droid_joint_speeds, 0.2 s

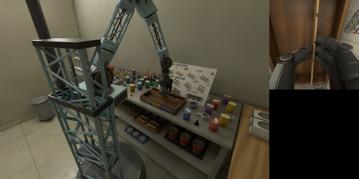R joints 27 27 -14 132 28 20 -52, 453 -299 861, 10 -1 -100, 97 -23 10, 0, tips 0 -13 176, 30 10 178, 0 10 178, -30 9 178. Torso joints 478. Base. Camera -435 -511 1367, 78 43 -46, 47 -88 -3

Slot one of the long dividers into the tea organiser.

[0.07, 0.07, 0.08, 0.01, 0.06, -0.09, -0.05, 1.00, 0.000, 0.000, 0.000, 0.000, 0.000, 0.000, 0.000, 0.000, 0.000, 0.000, 0.000, 0.000, 0.000, 0.000, 0.000, 0.00]
